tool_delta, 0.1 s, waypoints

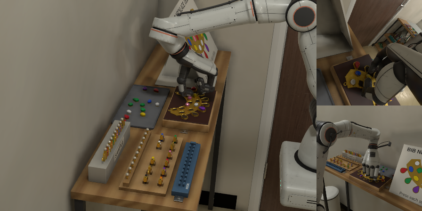R 158 800 1623, 1 100 1, 93 -1 37, 6, tips 24 47 155, 26 87 157, 9 62 104, -14 58 89, -30 56 83. Base. Camera 1685, 2 46 89, 100 -4 0

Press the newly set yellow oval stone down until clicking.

R500501493500500500499t500500500i500500500m500500501r500500504l500500501 B500500500
